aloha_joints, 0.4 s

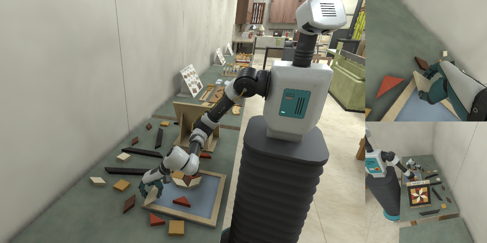R joints -14 35 109 -3 -89 86, 326 -480 62, -1 0 -100, 25 -97 0, 36, tips 15 22 124, 23 72 126, 7 73 125, -10 42 56, -22 42 51. Torso joints 418. Base. Camera 925 -103 745, -84 -34 -43, -38 92 1
[-0.247, 0.611, 1.906, -0.059, -1.557, 1.506, 0.37, 0.015, 0.022, 0.124, 0.023, 0.072, 0.126, 0.007, 0.073, 0.125, -0.010, 0.042, 0.056, -0.022, 0.042, 0.051, 0.418, 0.000, 0.000, 0.000]

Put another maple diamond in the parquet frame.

[-0.251, 0.614, 1.908, -0.056, -1.555, 1.509, 0.22, 0.016, 0.035, 0.121, 0.023, 0.065, 0.124, 0.006, 0.066, 0.123, -0.010, 0.042, 0.056, -0.021, 0.041, 0.052, 0.418, -0.082, -0.001, 0.100]
